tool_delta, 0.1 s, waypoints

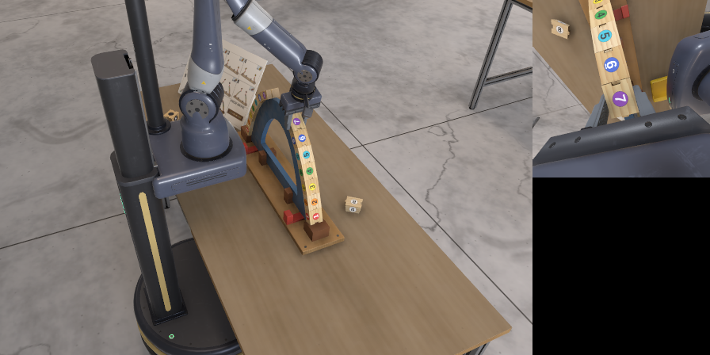R 95 842 1188, -9 97 23, -91 1 -41, 43. Base. Camera 1170, 0 67 74, 100 -1 0

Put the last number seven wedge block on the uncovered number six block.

R501499499500501501523 B500499500
